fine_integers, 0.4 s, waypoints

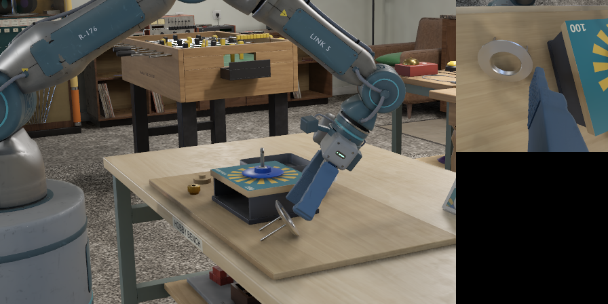R 528 -167 71, -50 32 -80, 43 90 8, 90. Camera -70 -1352 460, 36 91 -22, 93 -37 -4
52767,-16684,7137,-5317,-24717,-2868,8965

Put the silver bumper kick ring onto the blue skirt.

51084,-15660,4670,-5312,-24719,-2867,8965
